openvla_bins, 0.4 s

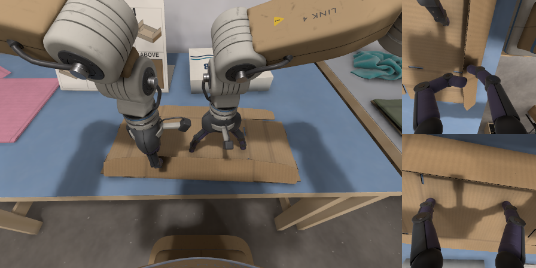R 48 38 502, 0 60 80, -100 5 -4, 126, tips 0 -75 146, 0 74 146. L -107 63 442, 0 61 79, 13 78 -61, 0, tips 0 4 148, 0 -11 108. Base. Head 0 52. Camera 1234, 0 -62 -79

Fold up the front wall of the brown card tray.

128 128 128 128 128 128 237 128 129 128 128 128 128 128 128 130 128 128 128 0 128 127 127 128 128 128 128 128 128 128 128
